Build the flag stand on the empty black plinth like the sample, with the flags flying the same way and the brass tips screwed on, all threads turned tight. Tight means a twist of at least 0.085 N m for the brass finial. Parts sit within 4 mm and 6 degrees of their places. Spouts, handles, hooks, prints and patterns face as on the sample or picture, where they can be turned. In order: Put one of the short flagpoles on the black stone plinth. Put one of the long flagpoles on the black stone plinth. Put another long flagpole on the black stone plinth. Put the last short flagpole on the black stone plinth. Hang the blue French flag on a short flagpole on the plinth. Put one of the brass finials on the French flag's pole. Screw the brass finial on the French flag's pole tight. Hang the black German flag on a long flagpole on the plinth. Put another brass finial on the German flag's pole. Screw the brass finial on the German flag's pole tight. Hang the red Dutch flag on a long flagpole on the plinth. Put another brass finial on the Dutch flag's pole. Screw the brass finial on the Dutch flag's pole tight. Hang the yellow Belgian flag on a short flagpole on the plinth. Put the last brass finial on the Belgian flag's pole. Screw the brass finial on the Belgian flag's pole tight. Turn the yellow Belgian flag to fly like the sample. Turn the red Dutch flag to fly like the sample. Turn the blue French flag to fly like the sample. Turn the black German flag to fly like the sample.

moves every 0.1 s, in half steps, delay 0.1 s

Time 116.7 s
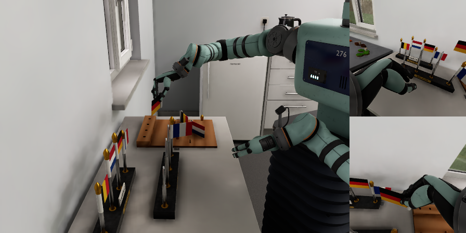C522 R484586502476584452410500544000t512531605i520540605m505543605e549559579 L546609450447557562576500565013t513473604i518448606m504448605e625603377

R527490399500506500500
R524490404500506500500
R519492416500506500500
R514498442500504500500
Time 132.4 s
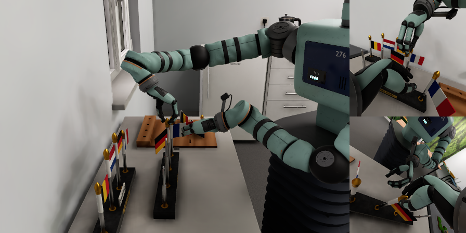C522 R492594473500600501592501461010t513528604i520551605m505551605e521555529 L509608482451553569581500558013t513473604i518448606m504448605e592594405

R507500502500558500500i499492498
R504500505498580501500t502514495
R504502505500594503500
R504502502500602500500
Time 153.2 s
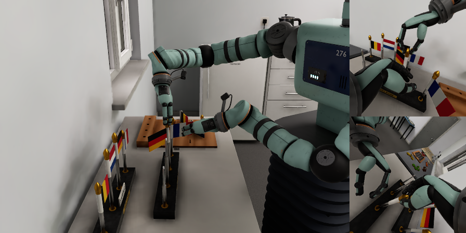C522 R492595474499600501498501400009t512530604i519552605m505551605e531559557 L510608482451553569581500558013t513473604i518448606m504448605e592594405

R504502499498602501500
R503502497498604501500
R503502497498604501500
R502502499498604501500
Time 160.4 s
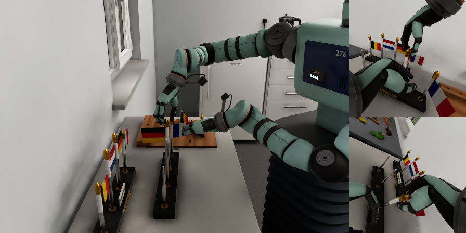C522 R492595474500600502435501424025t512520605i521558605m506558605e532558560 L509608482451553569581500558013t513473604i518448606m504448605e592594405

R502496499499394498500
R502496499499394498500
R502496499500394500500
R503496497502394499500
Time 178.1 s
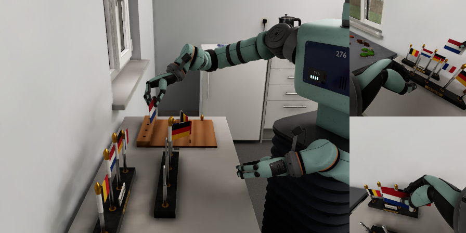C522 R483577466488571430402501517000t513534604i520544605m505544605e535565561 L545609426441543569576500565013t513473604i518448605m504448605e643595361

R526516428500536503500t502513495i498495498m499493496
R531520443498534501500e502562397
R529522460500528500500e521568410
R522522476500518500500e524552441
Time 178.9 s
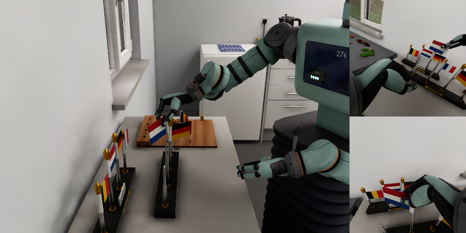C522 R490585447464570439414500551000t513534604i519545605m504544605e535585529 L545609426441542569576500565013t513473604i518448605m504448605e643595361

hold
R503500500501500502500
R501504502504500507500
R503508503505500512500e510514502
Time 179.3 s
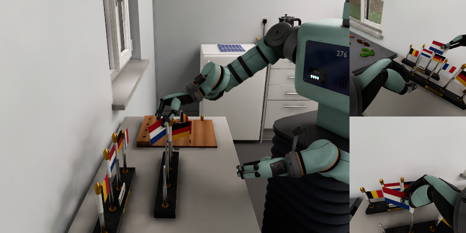C522 R490585447463570439414499551000t513534604i519545605m504544605e535585529 L545609426441542569576500565013t513473604i518448605m504448605e643595361

R505512503505500512500e514520501
R505512503505500512500e513516503
R504512502e513514503
R503512500500500503500e513514500
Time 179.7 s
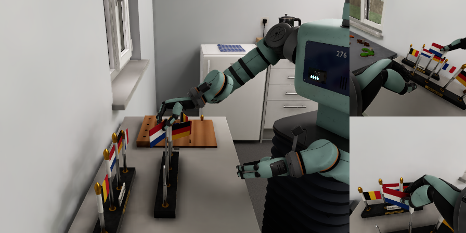C522 R490589447457569442414490551000t513534604i519545605m504544605e538588530 L545609426441542569576500565013t513473604i518448605m504448605e643595361

R501512502e513514497
R501516502e514516498
R501524502e520520499
R501534502e523522499
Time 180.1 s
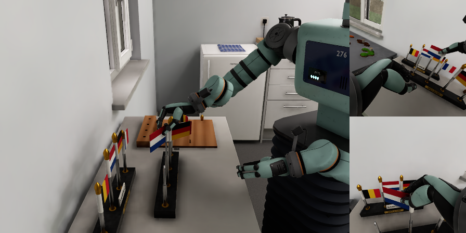C522 R490593447457569442414489551000t513534604i519545605m504544605e541592529 L545609426441542569576500565013t513473604i518448605m504448605e643595361

R501540502e517514504
R501540502e509508508
R503534503e508508506
R503524503t501513495i499494498e513510503
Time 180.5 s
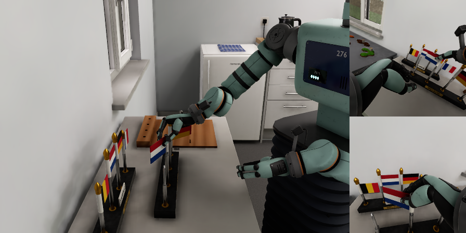C522 R490601447457569442414489551000t513534604i519545605m504544605e545595530 L545609426441542569576500565013t513473604i518448605m504448605e643595361

R501510502
hold
R503498500
hold
hold
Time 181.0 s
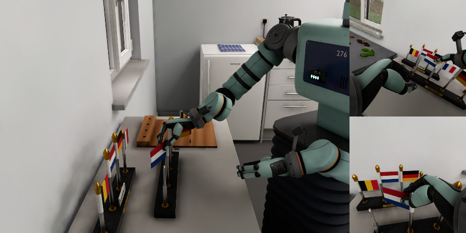C522 R490604447457569442414489551000t512534604i520545606m504544605e546597531 L545609426441542569576500565013t513473604i518448605m504448605e643595361

hold
R501496504
hold
hold
Rt500511496
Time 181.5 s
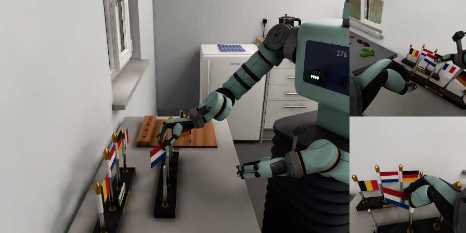C522 R490604448457569442414489551000t512534604i520545606m504544605e547597531 L545609426441542569576500565013t513473604i518448605m504448605e643595361

Rt500505498i500498499m500497498
Rt500499500i500501500m500501500
Rt500499500
Rt500499500i500502500m500502500
Rt500498500i500503500m500502500
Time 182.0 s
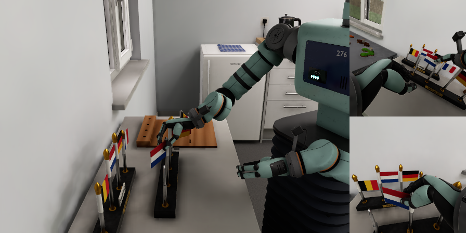C522 R490604448457569442414489551001t512532604i520546606m504545605e547597531 L545609426441542569576500565013t513473604i518448605m504448605e643595361

Rt500496500i500505500m500504500
Rt500490500i500510500m500510500
Rt501489500i500511500m501512500
hold
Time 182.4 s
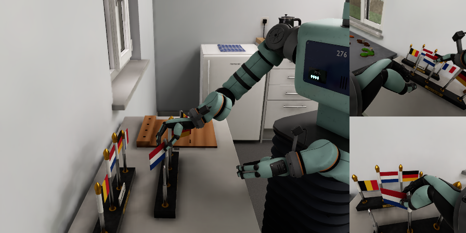C522 R490604448457569442414489551010t512528605i520551606m504550605e547597531 L545609426441542569576500565013t513473604i518448605m504448605e643595361

Rm501505500
Rt500498500
hold
hold
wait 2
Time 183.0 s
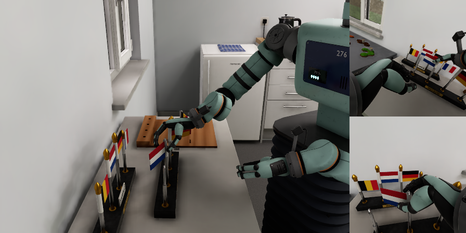C522 R490604448457569442414489551027t513519605i520559606m505559605e547597531 L545609426441542569576500565013t513473604i518448605m504448605e643595361

L501496502
L491490511500498500500e480504504
R501496502 L477482525497494500500e460514518
R504484507 L461478541496492498500e440526540
R509466516 L447476552496488495500e424532559
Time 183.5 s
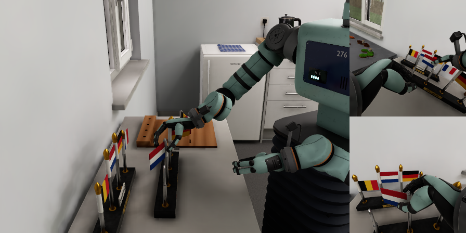C522 R490604448457569442414489551027t513519605i520559606m505559605e546597531 L541607429439543567574500567013t513473604i518448605m504448605e639596363

R512454524 L441480560495488494500
R512446529 L439484561493488495500
R493446545502488493500e482476541 L439492561495486497500e427520584
R469450563504472483500t500499500i500501500m500501500e466444581 L439498559496486495500e432510583
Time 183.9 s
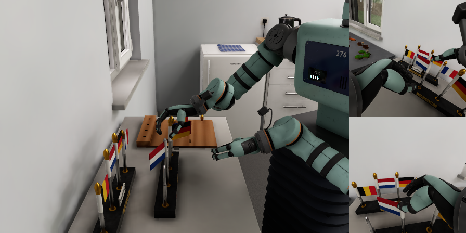C522 R492594454458569441414490549027t513519605i520559606m505559605e547597533 L528604442435548559567500574013t513473604i518448605m504448605e622603378

R460458586509458479500t500498500i500502500m500502500 L439506559496488495500e439502583
R465468605514452483500 L443512556496488495500e445496578
R479478615517450489500t500499500 L455510546497490497500e456492563
R490486618519450495500e537420615 L469506531e469490541
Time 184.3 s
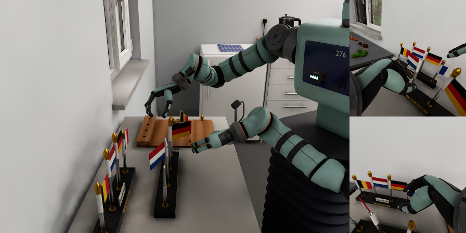C522 R484587474488578439402499519031t513518604i520561606m505561605e542581556 L514607454432552552560500580013t513473604i518448605m504448605e608604396

R498494619518450500500 L478502524499498498500e476490528
R504504614518450500500 L483498517
R507510611518450503500e547450560 L488496510
R509516610518452506500e546474542
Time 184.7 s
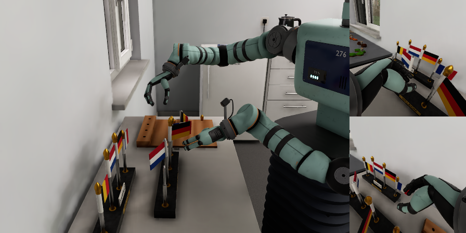C522 R485588500509586450402500481031t513518604i520561606m505561605e551564579 L509608460432553550559500581013t513473604i518448605m504448605e602602404

R513522609519450507500e541490531
R516526609519448507500e531502518
R518530608519450510500e526510512
R520536608517452511500e522516508
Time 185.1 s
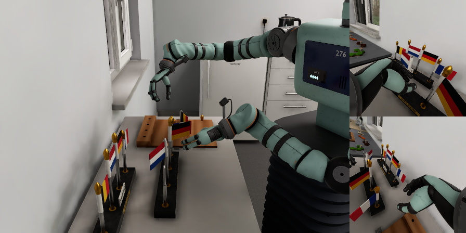C522 R487593525519593467416499446031t513518604i520561606m505561605e561560587 L508607460432553550559500581013t513473604i518448605m504448605e602602404

R522544607517450511500e518520503
R525550604516448513500e512524498
R524556600514448514500e508528494
R524564597514450514500
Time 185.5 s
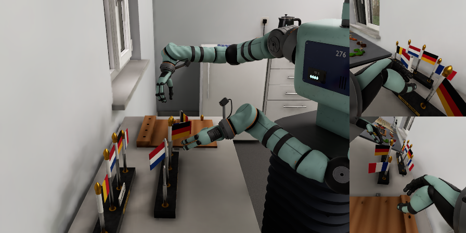C522 R491603550518597485441498419031t513518604i520561606m505561605e566564588 L508607460432553550559500581013t513473604i518448605m504448605e602602404

R523572590513448515500
R523578583511448517500
R519582573509452516500
R518584558507456515500
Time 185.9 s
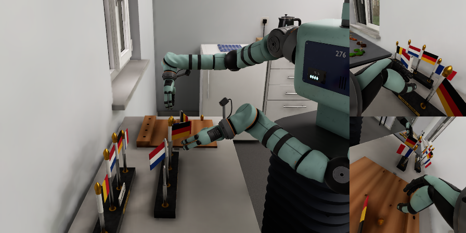C522 R494619570508600496475498403031t513518604i520561606m505561605e566570586 L508607460432553550559500581013t513473604i518448605m504448605e602602404

R515570540506464510500
R511550522504474507500
R508526509504486505500
R506508500
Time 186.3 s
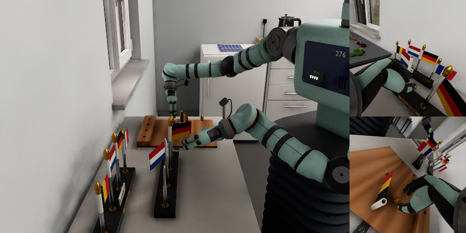C522 R496632579500600499498499400031t513518604i520561606m505561605e561576580 L508607460432553550559500581013t513473604i518448605m504448605e602602404

R504500499502498499500
hold
hold
hold
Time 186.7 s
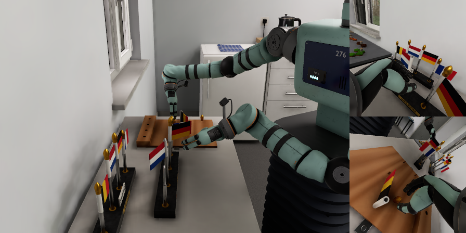C522 R496633579500600500499500400031t513518604i520561606m505561605e560576579 L508607460432553550559500581013t513473604i518448605m504448605e602602404

hold
R503496497
R503496495
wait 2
R506510498
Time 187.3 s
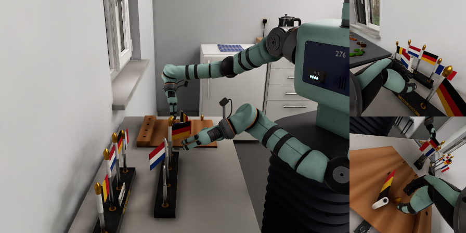C522 R496633578500600500499500400031t513518604i520561606m505561605e560576579 L508607460432553550559500581013t513473604i518448605m504448605e602602404

R506524495t500503500i500496500m500498500
R505528496503500500500t500505500i500494500m500495500
R503524497t500505500i500494500
R503512500t500505500i500494500m500495500
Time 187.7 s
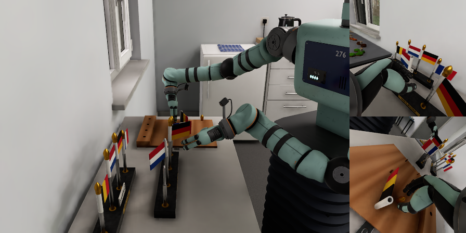C522 R496638578500600500499500400026t513520605i520558606m505559605e560578578 L508607460432553550559500581013t513473604i518448605m504448605e602602404

Rt500504500i500494500m500495500
R503496497t500504500i500494500m500495500
Rt500504500i500493500m500495500
Rt500504500i500493499m500495500
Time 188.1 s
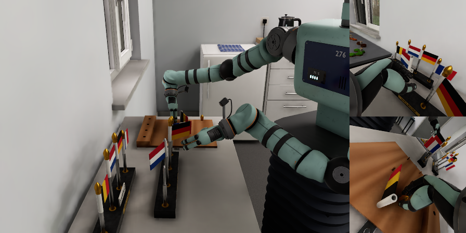C522 R496640578500600501499501400014t513525605i520551606m505553605e559579577 L508607460432553550559500581013t513473604i518448605m504448605e602602404

Rt500499500i500498499m500495500
Rt500504499i499497499m500499500
Rt501510497i499495498m500498498
Rt502515496i498493498m500497498
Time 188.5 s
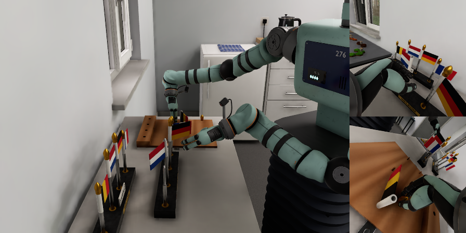C522 R496640578500600501499501400011t512524605i521548606m505549606e559579577 L508607460432553550559500581013t513473604i518448605m504448605e602602404

Rt501512497i499494498
R502492499m500496498
R502478499i498493498
R502460496
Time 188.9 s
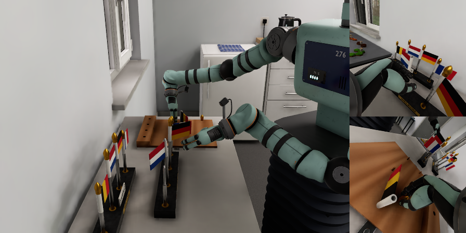C522 R496640578500600501499501400009t512527605i521547606m505550605e559579577 L508607460432553550559500581013t513473604i518448605m504448605e602602404

R503446485500502500500
R500438466498506501500t502511496m500495498
R498434444498508501500t502512496
R495432426499510498500t502513496i498492497m499494498
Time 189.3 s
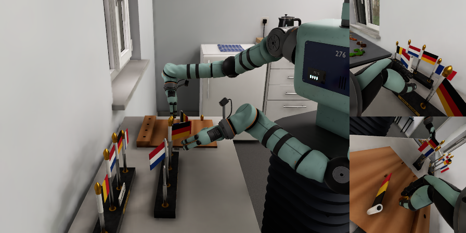C522 R496630574500600501497501400009t512527605i520547606m505550605e564576582 L508607460432553550559500581013t513473604i518448605m504448605e602602404

R493432417499510498500t502514495m499494497
R489436415498510501500t502514496
R488440414498512501500
R488442414497512500500
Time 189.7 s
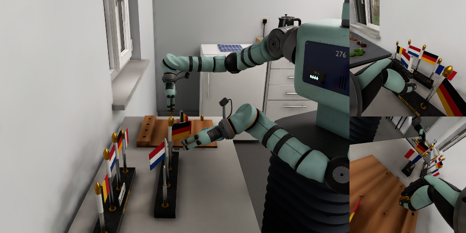C522 R494616557500600501490501401009t512527604i520547606m505550605e566572585 L508607460432553550559500581013t513473604i518448605m504448605e602602404

R488446411497510500500
R485446408498510501500
R484450406498512501500e464496478
R484452406498512501500e458498472
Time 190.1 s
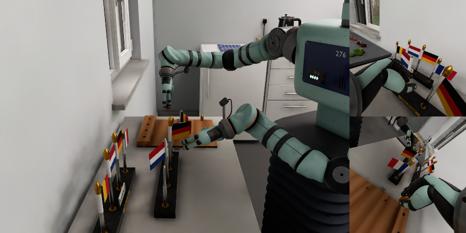C522 R491605538500600501481501402009t512527605i520547606m505550605e560569583 L508607460432553550559500581013t513473604i518448605m504448605e602602404

R486456405498510501500
R487458404498510501500
R487460404498512501500
R486462402498512501500
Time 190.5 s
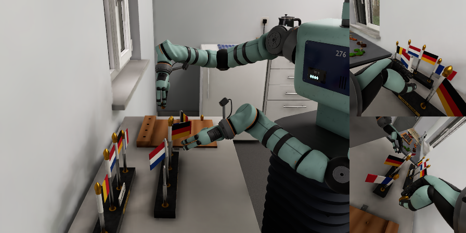C522 R487596517500600501473501404009t512527605i520547606m505550605e551567577 L508607460432553550559500581013t513473604i518448605m504448605e602602404

R487466401498510501500
R490468398498510501500e449502439
R493470399498512501500e450504435
R493474399498512501500e453502432
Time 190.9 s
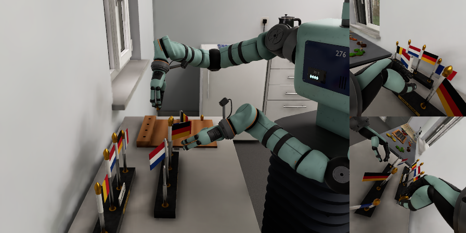C522 R484589495500600501466501406009t512527605i520547606m505550605e540566566 L508607460432553550559500581013t513473604i518448605m504448605e602602404

R498480398498510501500e458502428
R504484395498510501500e463502424
R512494396498510501500e471506425
R521504401500512500500e478510427
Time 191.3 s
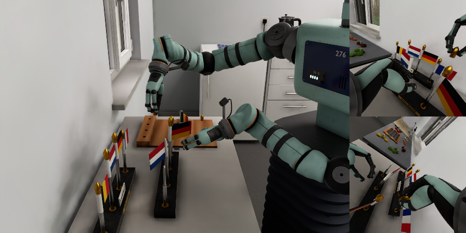C522 R483585476500600501459501409009t512527605i520547606m505550605e530566551 L508607460432553550559500581013t513473604i518448605m504448605e602602404

R530514412501512502500
R538524424498510501500
R531524450498506501500
R521520475
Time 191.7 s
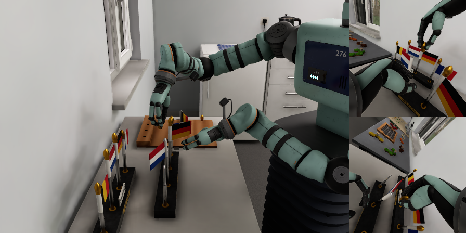C522 R489589453500600501450501413009t512527605i520547606m505550605e527569537 L508607460432553550559500581013t513473604i518448605m504448605e602602405

R512510490
R506502498
hold
hold
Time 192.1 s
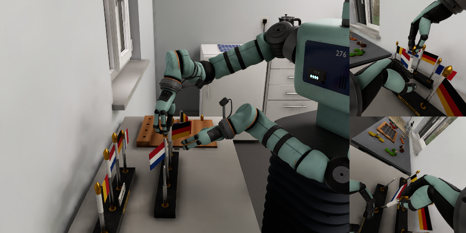C522 R492592450500600501449501414009t512527605i520547606m505550605e527571535 L508607460432553550559500581013t513473604i518448605m504448605e602602405

R503502497t502516494i498491496
R503506497497500500500t502517494i498490496m500493497
R502508499
R502506499t502517494
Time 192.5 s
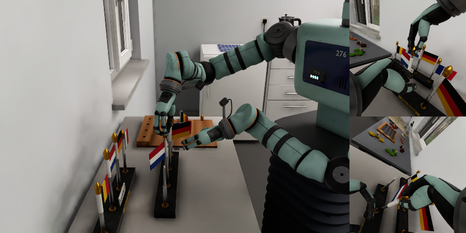C522 R492593450500600500449500414008t512528604i520547606m505550605e528572535 L508607460432553550559500581013t513473604i518448605m504448605e602602404

R500506500
R500504500500506500500t502513496i499492497m500494498
R501502502500528500500t501504499i499497499m500498499
R504502502503552500500t500501500i499500500m500499500
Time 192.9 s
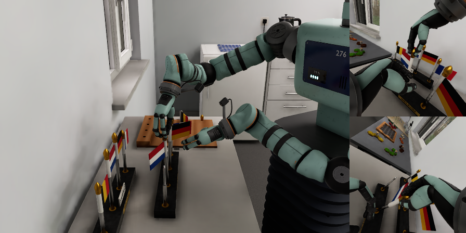C522 R491595450500600499448499415008t512528604i520547606m505550605e528573535 L508607460432553550559500581013t513473604i518448605m504448605e602602405

R505502503503572500500t500501500i499500500e500508479
R504502502500584500500
R503502500500586500500
R503500500501588502500i500499500
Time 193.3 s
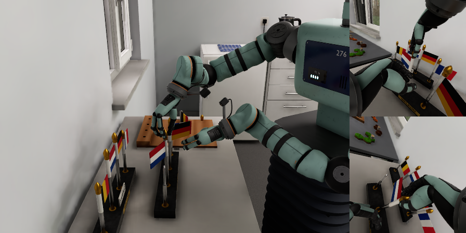C522 R492595450501600500413500450011t511526605i520548606m505551605e528574531 L508607460432553550559500581013t513473604i518448605m504448605e602601404

R503498500501588502500
R502498499501584502500t502500499i500502500m500502499
R503498497501568502500t502494499i501512499m500508499
R503496497501548502500t502492499i501515498m500511499e501496457
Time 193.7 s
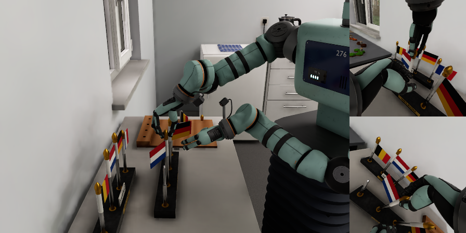C522 R492595451501600499401501513011t511525605i520548606m505551605e529575517 L508607460432553550559500581013t513473604i518448605m504448605e602601405

R502490499501524502500t501494500i500511499m500508500e490482482
R503486500501502502500t500498500i499503500m500502501e489482499
R503488500500482500500i499499501m500498501e496494511
R503492497500462500500i500498501e501504526
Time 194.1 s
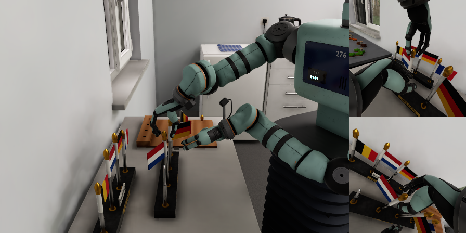C522 R492595450500600500406500533029t513519604i520561605m505561605e528573512 L508607460432553550559500581013t513473604i518448605m504448605e602602405

R503494497500432500500t500501500
R503496500500404500500i500499500 L503498500
R501496502500392500500
R501496502497390500500
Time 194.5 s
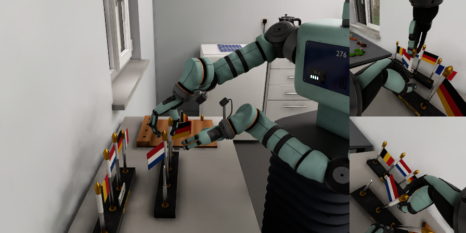C522 R492594450500600501401501484026t513520604i520559606m505558605e527573523 L508607460432553550559500581013t513473604i518448605m504448605e602602405

R501496502497390500500
R500496500500392500500
R500496500500392500500e498496504
R502496499499390498500
